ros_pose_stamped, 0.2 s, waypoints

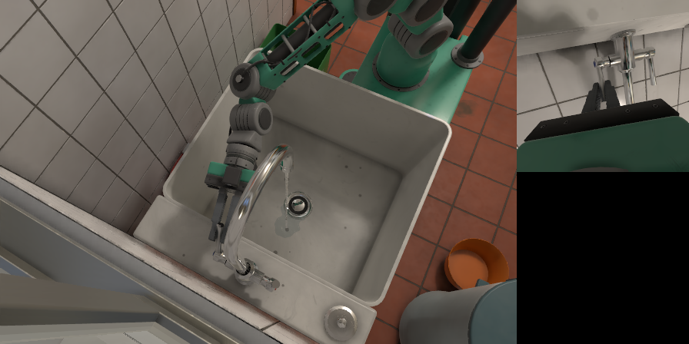R 756 -170 959, 97 24 -9, -24 97 -3, 13. Camera 830 17 1720, -28 -23 -93, -48 88 -7
pose: {position: {x: 0.7556, y: -0.1705, z: 0.9593}, orientation: {x: -0.102, y: 0.730, z: 0.071, w: 0.672}}
gripper: {position: 0.0128}

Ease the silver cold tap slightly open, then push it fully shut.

pose: {position: {x: 0.7498, y: -0.1693, z: 0.9559}, orientation: {x: -0.106, y: 0.691, z: 0.072, w: 0.711}}
gripper: {position: 0.0003}
